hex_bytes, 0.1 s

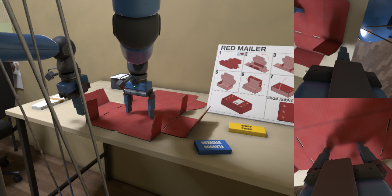R -29 302 780, 3 100 5, 86 0 -51, 94. L -232 270 703, 11 98 18, -50 21 -84, 0. Base. Camera 325, 0 30 95, 100 0 0

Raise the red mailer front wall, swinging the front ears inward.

8018038368008008000158067E38008057EA7F6FFB800800800
